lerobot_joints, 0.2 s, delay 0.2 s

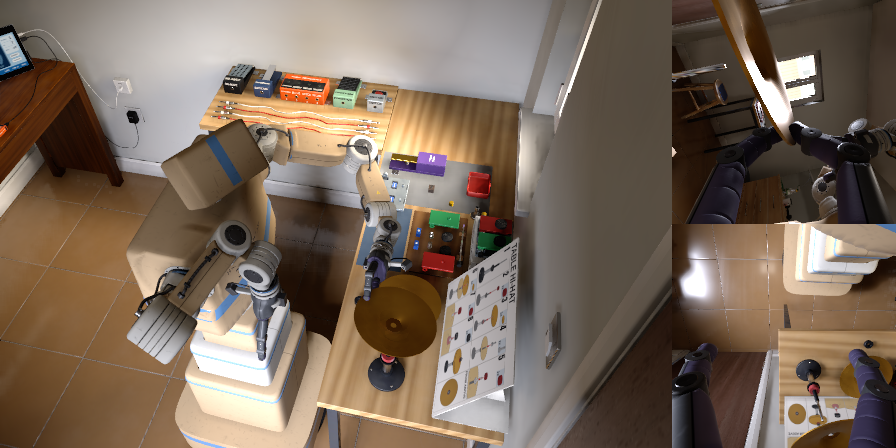R joints 159 37 -102 125 -84 59 86, 247 -244 333, 0 0 -100, 0 100 0, 126, tips 0 -74 146, 0 74 147. L joints 78 26 -98 90 14 28 -111, 428 -80 261, -1 -99 11, -15 11 98, 0, tips 0 12 144, 0 -1 144. Torso joints 432. Base. Camera 572 -845 1467, -18 62 -76, 97 25 -2
{"right_j1.pos": 158.8, "right_j2.pos": 37.0, "right_j3.pos": -102.2, "right_j4.pos": 125.1, "right_j5.pos": -84.1, "right_j6.pos": 59.2, "right_j7.pos": 85.5, "right_grip.pos": 100, "right_thumb_x.pos": 0.0, "right_thumb_y.pos": -74.4, "right_thumb_z.pos": 146.1, "right_index_x.pos": 0.0, "right_index_y.pos": 73.6, "right_index_z.pos": 146.7, "left_j1.pos": 77.6, "left_j2.pos": 25.9, "left_j3.pos": -97.7, "left_j4.pos": 89.9, "left_j5.pos": 14.3, "left_j6.pos": 27.7, "left_j7.pos": -110.8, "left_grip.pos": 0, "left_thumb_x.pos": 0.0, "left_thumb_y.pos": 11.8, "left_thumb_z.pos": 144.2, "left_index_x.pos": 0.0, "left_index_y.pos": -1.1, "left_index_z.pos": 144.1, "t1.pos": 432.4, "forward.pos": 0.0, "left.pos": 0.0, "turn_left.pos": 0.0}

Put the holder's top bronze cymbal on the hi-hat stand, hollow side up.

{"right_j1.pos": 158.8, "right_j2.pos": 37.0, "right_j3.pos": -102.2, "right_j4.pos": 125.1, "right_j5.pos": -84.1, "right_j6.pos": 59.2, "right_j7.pos": 85.5, "right_grip.pos": 100, "right_thumb_x.pos": 0.0, "right_thumb_y.pos": -74.4, "right_thumb_z.pos": 146.1, "right_index_x.pos": 0.0, "right_index_y.pos": 73.6, "right_index_z.pos": 146.8, "left_j1.pos": 80.6, "left_j2.pos": 25.1, "left_j3.pos": -100.3, "left_j4.pos": 91.3, "left_j5.pos": 12.6, "left_j6.pos": 24.5, "left_j7.pos": -115.9, "left_grip.pos": 0, "left_thumb_x.pos": 0.0, "left_thumb_y.pos": -11.8, "left_thumb_z.pos": 131.3, "left_index_x.pos": 0.0, "left_index_y.pos": 36.9, "left_index_z.pos": 110.0, "t1.pos": 432.5, "forward.pos": 0.0, "left.pos": 0.0, "turn_left.pos": 0.0}
